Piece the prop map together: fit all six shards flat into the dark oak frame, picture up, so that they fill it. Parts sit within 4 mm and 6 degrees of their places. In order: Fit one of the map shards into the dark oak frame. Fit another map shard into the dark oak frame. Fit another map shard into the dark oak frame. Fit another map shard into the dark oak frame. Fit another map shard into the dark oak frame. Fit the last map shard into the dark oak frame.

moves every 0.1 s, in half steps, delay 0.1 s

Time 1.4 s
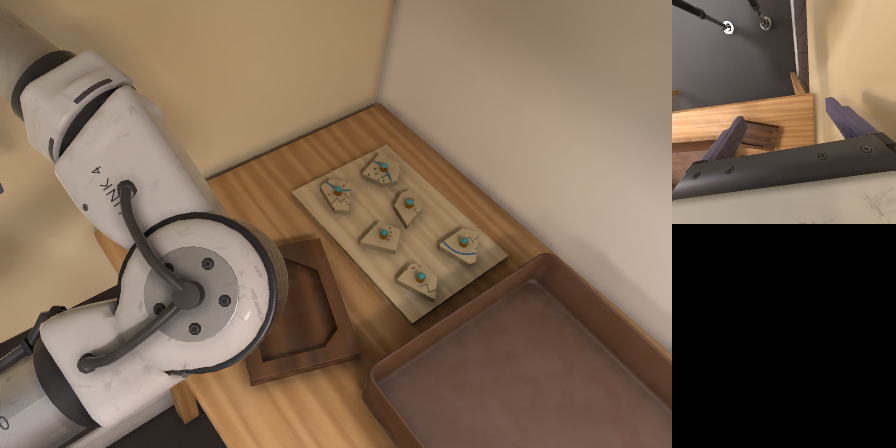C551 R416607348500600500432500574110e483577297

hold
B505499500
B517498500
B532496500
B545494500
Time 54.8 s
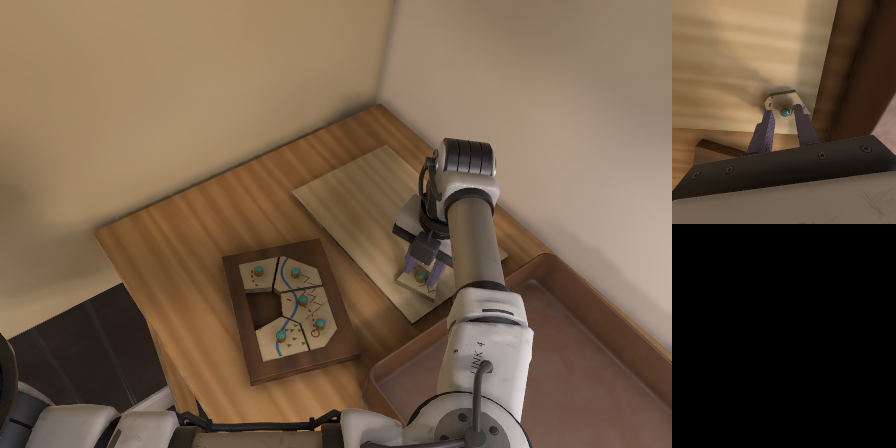C551 R545677366500600499582500443028e529608279

R500508500e500512494
hold
hold
hold
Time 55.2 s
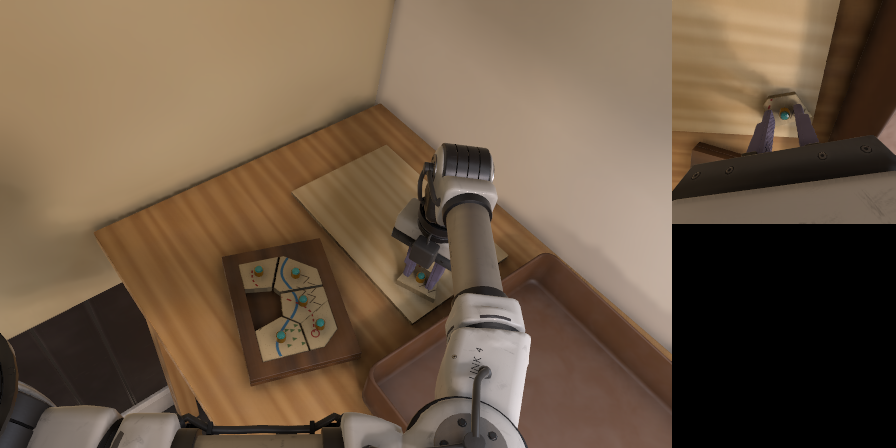C551 R545678366500600500582500443028e529610279

R500500500500500500472
hold
hold
hold
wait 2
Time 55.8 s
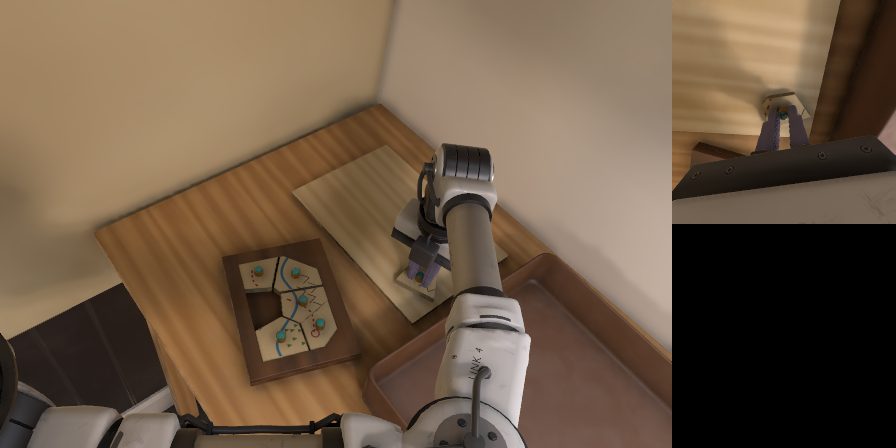C551 R545678366500600500582500443013e529610278

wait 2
R500490500
R499476501
R493458499500506500500
R482446496500514500500
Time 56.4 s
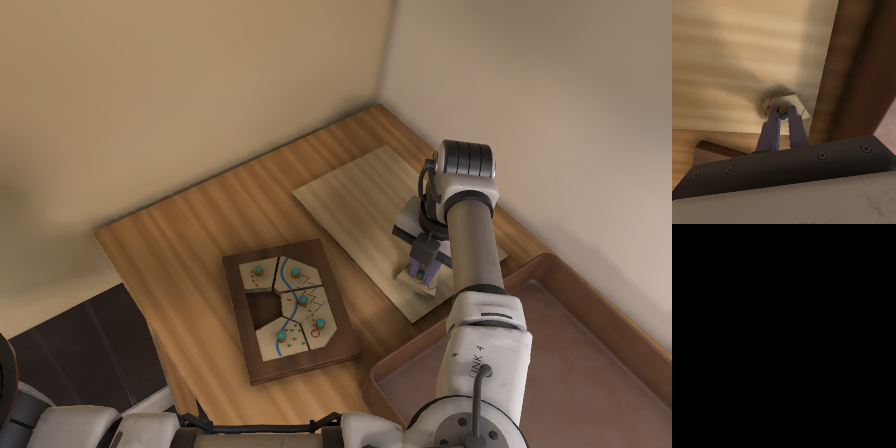C551 R545675366500600500582500442013e529607278

R453450487500524500500
R421462477501530501500
R398478472500532503500
R385492470499534501500
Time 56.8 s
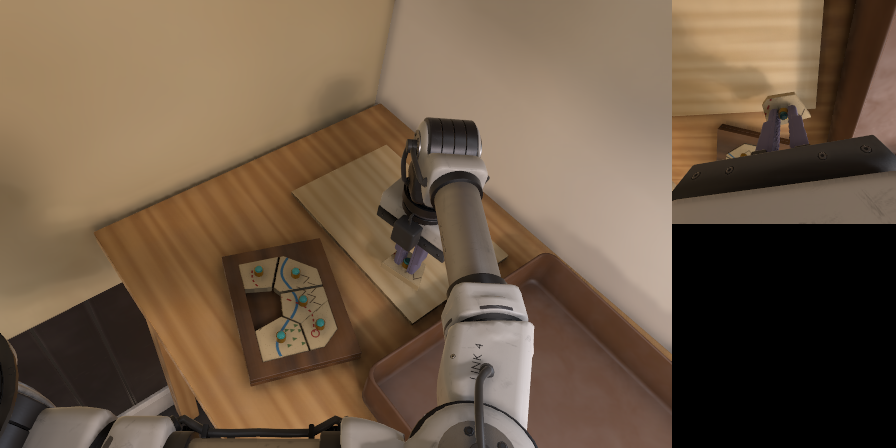C551 R533665363501600501570500428013e528601272

R381500469499534501500
R381502469499534501500
R385502470499534501500e499492496
R393504472500534503500
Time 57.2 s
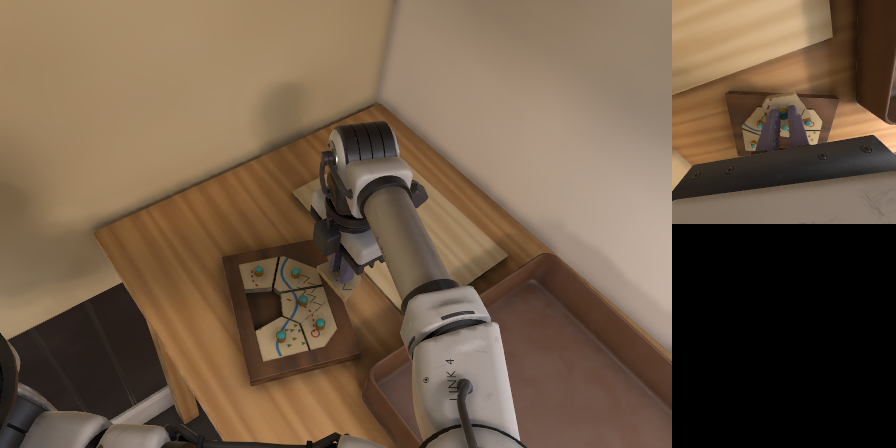C551 R507665356501600500549500413013e527597269

R408510476500534503500
R428514482499532501500
R453516487499524501500
R472518492500516500500
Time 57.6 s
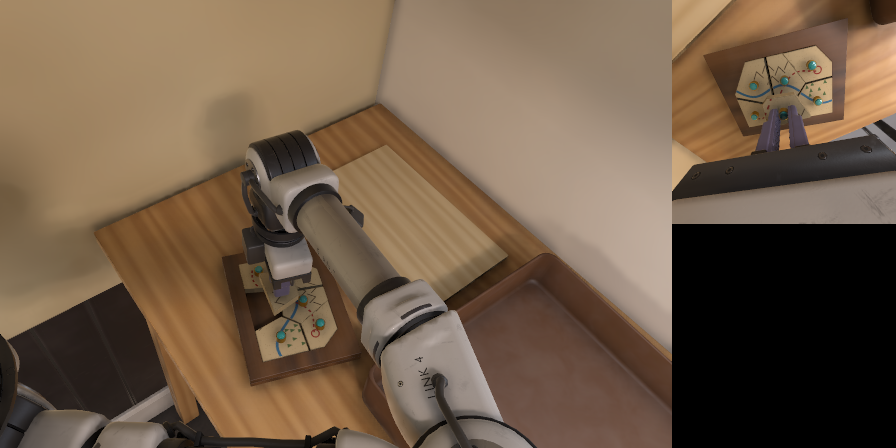C551 R489667352500600500527500404013e527596271

R486516497500508500500
R496512499
R501508501
R501506501
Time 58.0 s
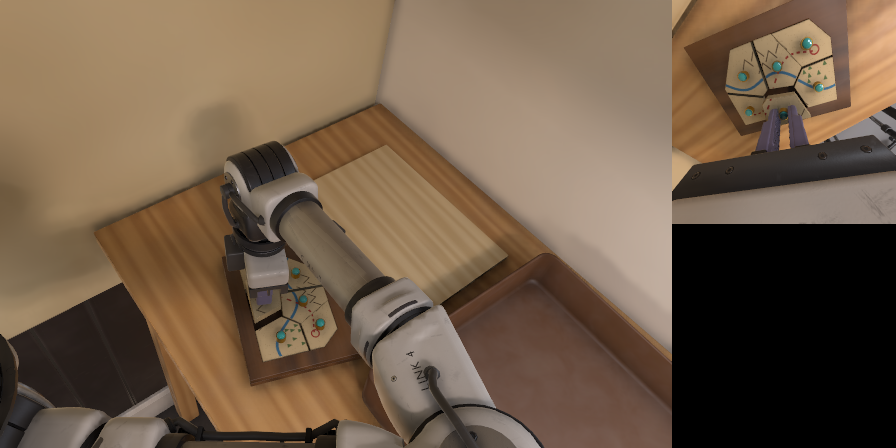C551 R487670351500600500522500402013e527597272

R500504500
hold
hold
R501506501
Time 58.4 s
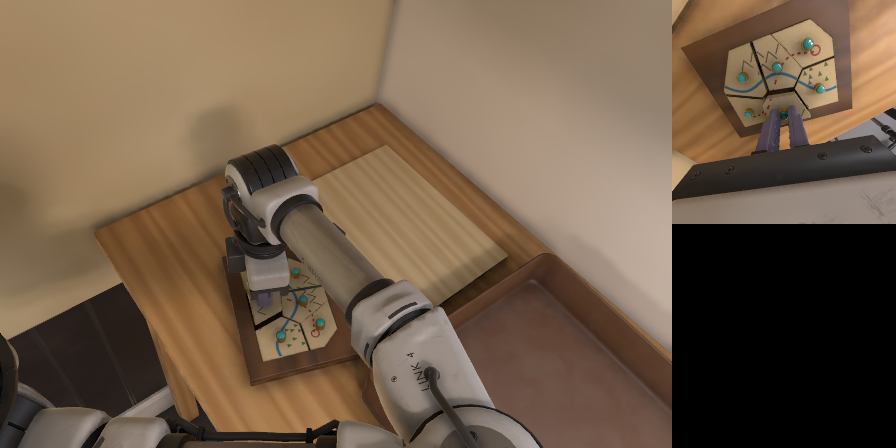C551 R487671351500600500522500402013e527597272

R500514503
R500516503
R501512501
R500510500
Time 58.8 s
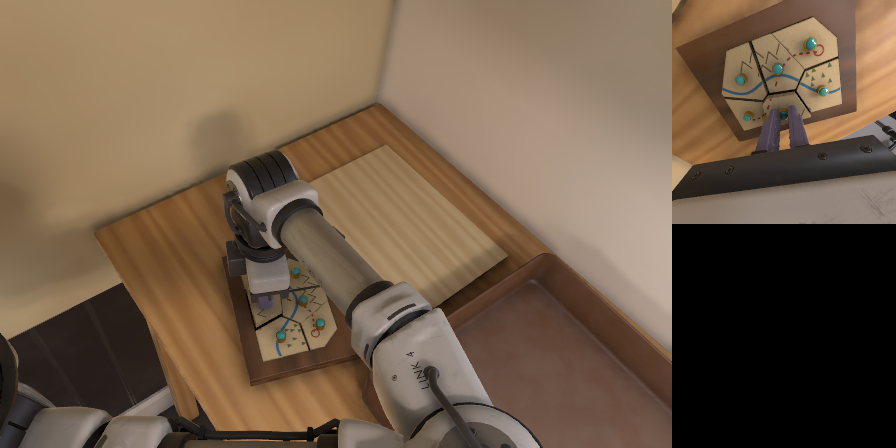C551 R487673352500600500522500402013e528598273

R500512500
R500514500
R500514500
R500510500
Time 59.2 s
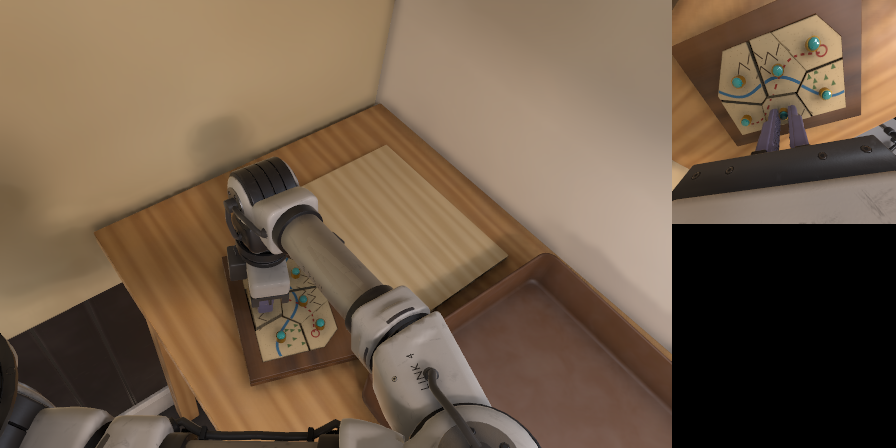C551 R487677352500600500522500402013e528600274

R500506500
hold
hold
R500504500500500500510
R500504500500500500509
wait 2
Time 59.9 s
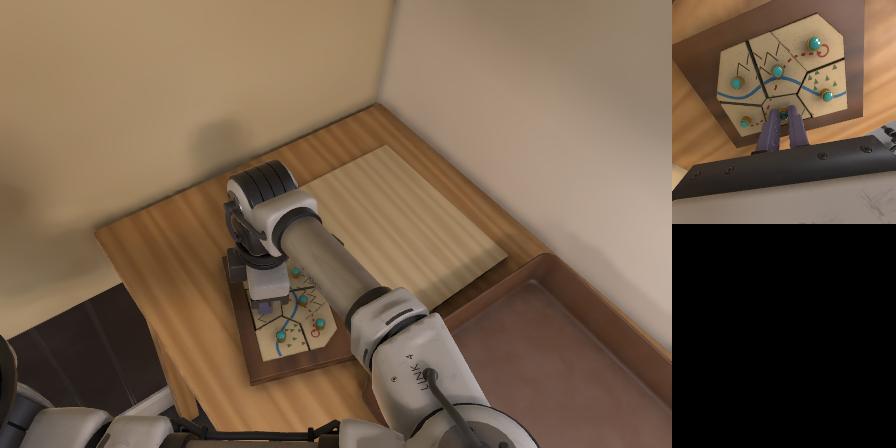C551 R487677352500600500522500402013e528600274

hold
hold
hold
hold
R500490500
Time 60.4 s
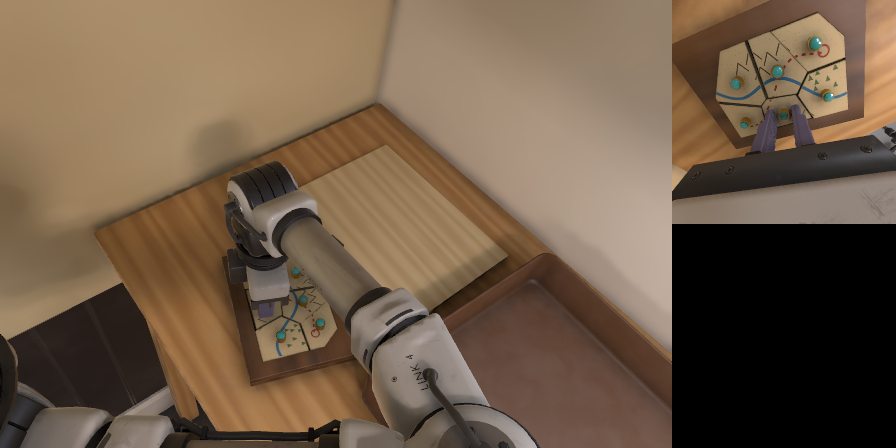C551 R487677352500600500522500402022e528600274

R499478499
R499464499
R500450500500500500523
R500440500
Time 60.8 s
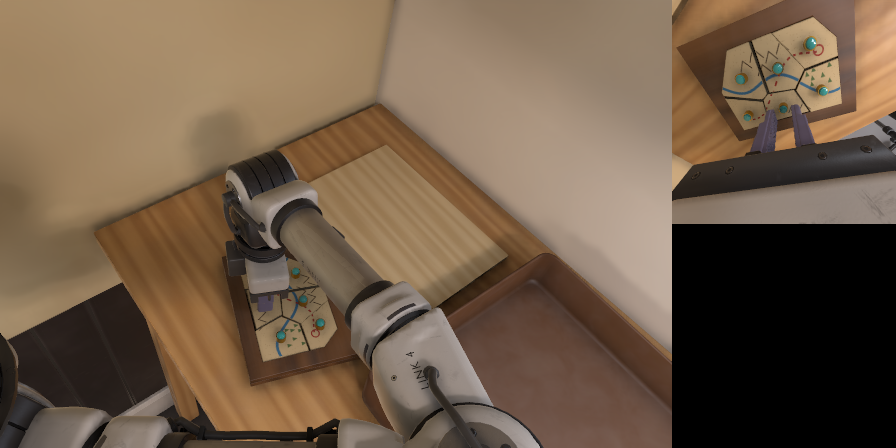C551 R487670351500600500522500402022e527596272

R500436500500500500538
R500444500
R499456501
R501472501
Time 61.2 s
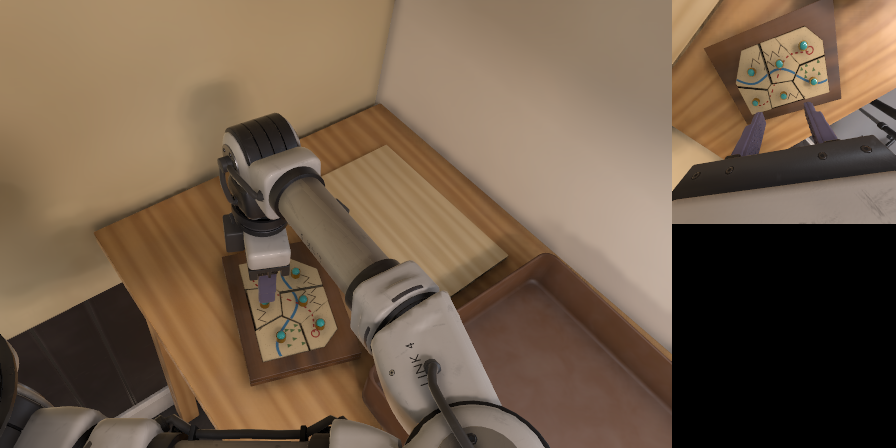C551 R487658351500600500522500402060e526590271

R501488501
R500496500
Re503508500
R500500500
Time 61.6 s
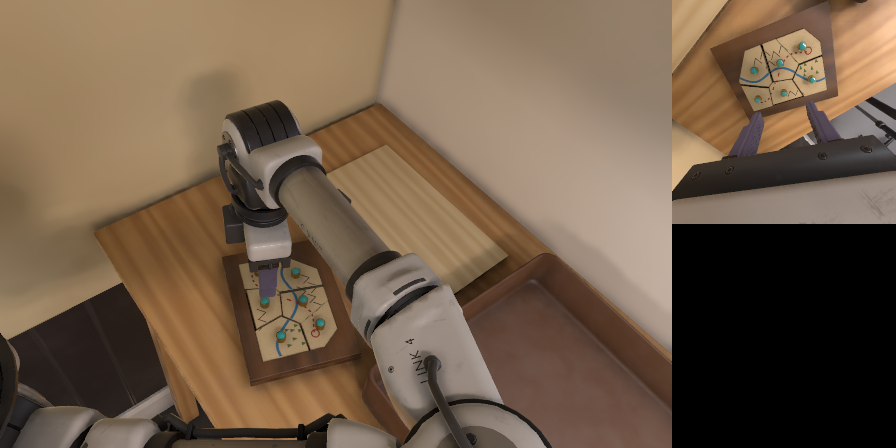C551 R487656351500600500522500402060e525590271

hold
hold
hold
hold
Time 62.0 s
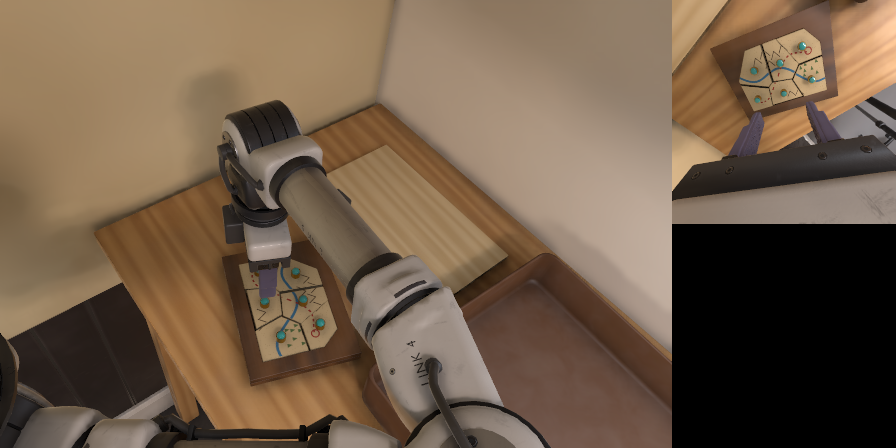C551 R487656351500600500522500402060e526591271

hold
hold
hold
hold
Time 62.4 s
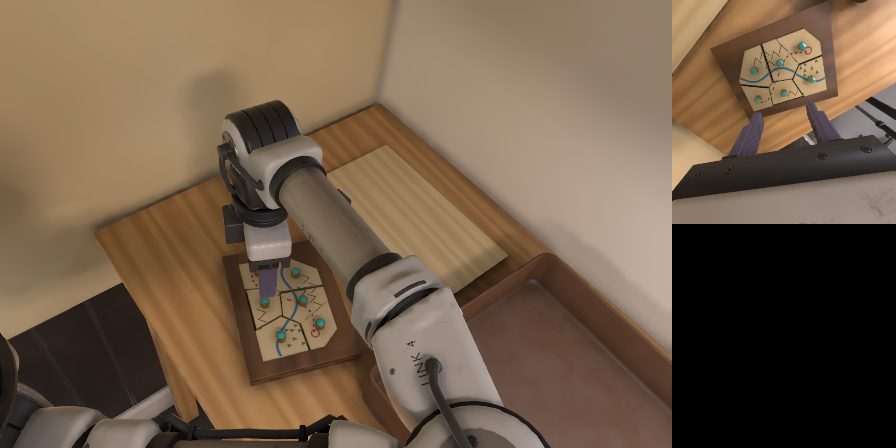C551 R487656352500600500522500402060e526591271

done
